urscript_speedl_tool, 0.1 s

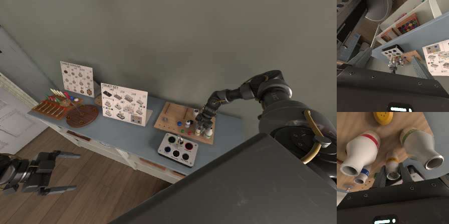R 227 732 447, -18 97 -13, 60 0 -80, 36. L -375 497 114, 54 82 19, -33 0 94, 110. Base. Camera 816, 0 76 65, 100 0 0

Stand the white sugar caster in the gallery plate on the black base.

speedl(in_tool([0.000, 0.000, 0.000, 0.00, 0.00, 0.00]), a=5) # right
rq_move(254) # right
speedl(in_tool([0.000, 0.000, 0.000, 0.00, 0.00, 0.00]), a=5) # left
rq_move(0) # left
set_base([0.000, 0.000, 0.00])
